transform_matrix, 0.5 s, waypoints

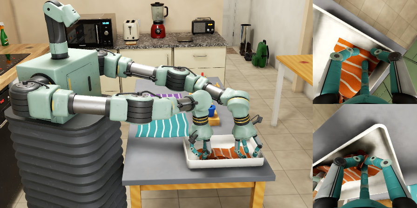R 553 130 25, 8 0 -100, -79 61 -6, 0, tips 0 -10 143, 2 4 141, -8 3 143. L 725 206 25, 22 9 -97, 97 -14 21, 32, tips 0 24 147, 21 -12 147, -21 -12 146. Base. Camera 799 -933 739, -35 84 -41, 93 37 -3
right matrix: -0.606 -0.792 0.075 0.553 -0.794 0.607 -0.004 0.130 -0.042 -0.062 -0.997 0.025; gripper: 0.000; thumb: 0.000 -0.010 0.143; index: 0.002 0.004 0.141; middle: -0.008 0.003 0.143
left matrix: 0.115 0.968 0.225 0.725 0.986 -0.139 0.092 0.206 0.120 0.211 -0.970 0.025; gripper: 0.032; thumb: 0.000 0.024 0.147; index: 0.021 -0.012 0.147; middle: -0.021 -0.012 0.146
base: 0.000 0.000 0.000

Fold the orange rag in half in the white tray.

right matrix: -0.603 -0.790 0.110 0.538 -0.790 0.610 0.062 0.131 -0.116 -0.050 -0.992 0.064; gripper: 0.026; thumb: 0.000 0.013 0.128; index: -0.020 -0.012 0.119; middle: 0.021 -0.012 0.118
left gripper: 0.033; thumb: 0.000 0.025 0.147; middle: -0.022 -0.012 0.147
